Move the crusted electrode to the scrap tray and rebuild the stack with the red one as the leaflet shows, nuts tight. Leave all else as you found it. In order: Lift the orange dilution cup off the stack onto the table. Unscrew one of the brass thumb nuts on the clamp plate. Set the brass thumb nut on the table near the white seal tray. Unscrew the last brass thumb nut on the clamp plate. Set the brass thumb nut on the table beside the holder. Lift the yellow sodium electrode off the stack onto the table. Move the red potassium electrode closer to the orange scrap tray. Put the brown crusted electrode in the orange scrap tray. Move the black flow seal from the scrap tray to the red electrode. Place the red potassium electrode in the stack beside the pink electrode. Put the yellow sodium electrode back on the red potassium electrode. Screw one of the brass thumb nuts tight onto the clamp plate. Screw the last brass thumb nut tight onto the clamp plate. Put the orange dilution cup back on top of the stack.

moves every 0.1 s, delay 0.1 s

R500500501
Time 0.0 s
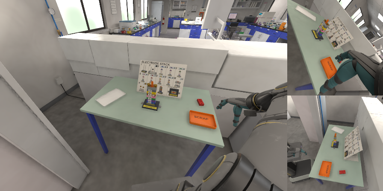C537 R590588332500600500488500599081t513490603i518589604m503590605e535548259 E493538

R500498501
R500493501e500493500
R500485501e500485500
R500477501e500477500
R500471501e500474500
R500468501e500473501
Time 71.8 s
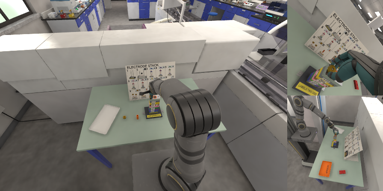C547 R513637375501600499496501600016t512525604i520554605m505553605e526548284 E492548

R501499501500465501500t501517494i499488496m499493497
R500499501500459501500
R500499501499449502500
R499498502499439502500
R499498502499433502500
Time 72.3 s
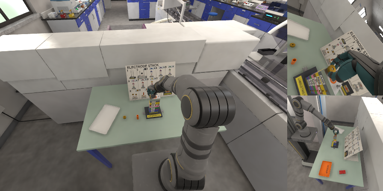C547 R514637376502600500435502576016t511525604i521554605m505553604e537550293 E492548

R499498501500431502500
R500499501500430502500e509532548
R500499501499431501500t504518494m500494498
R500499500499431500500
R500499500499431500500
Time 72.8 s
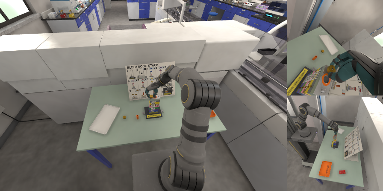C547 R513637376501600501401501484016t512524604i521553605m505552604e541563312 E492548

R500499500499431500500
R500499499499431500500
R500499499499431499500
R501499499499442499500
R501499499498463499500
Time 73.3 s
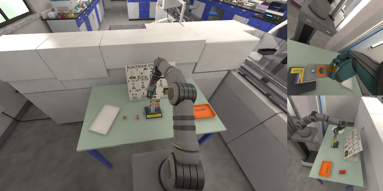C547 R513637376499600502463501407016t513525604i521554605m505552604e533580325 E492548

hold
R501499500
Rt500513496i498490497m501498499
hold
Rt501515496i497489497m500496499
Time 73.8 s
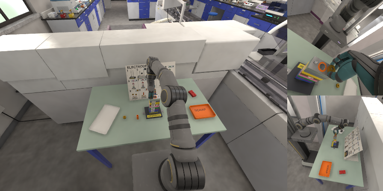C547 R513637376500600500484500401016t513525604i521554605m505553604e531583326 E492548

R501499500500505500500t501508498i498494498m500497499
R501499500500516500500t501501500i500499500m500499500
R501499500501532500500t501499500i501501500m500501500
R501500500501549500500t501499500i501502500
R501500500500560500500t501498500i500502500m499502500
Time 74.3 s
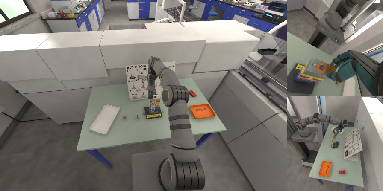C547 R513637376500600500469500405019t512523604i521555606m505554605e533581325 E492548

R501500500500567501500t501498500i500503500m500502500
R501499500500569501500t501498500m500502500e515456464
R502499500500570501500
R502499500500570501500i500501500m500502500
R502499500500570501500
